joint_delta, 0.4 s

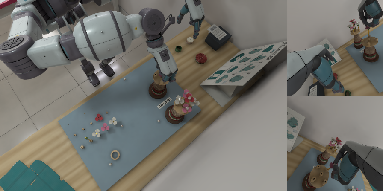R joints 151 17 -93 89 77 -89 80, 807 91 288, 0 -1 -100, 99 -15 1, 0, tips 24 42 133, 28 69 136, 9 55 83. L joints 151 72 -86 115 84 -85 43, 679 361 294, 0 0 -100, -100 0 0, 68, tips 22 2 154, 21 -118 155, 9 -54 92. Torso joints 278. Base. Camera 1005 -210 949, -25 24 -94, 62 79 4

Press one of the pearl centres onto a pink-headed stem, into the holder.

R500490488495497480548500t500503499i501496498m500500500 L500500500500500500500499t500500500i500500500m500500500 B500500500
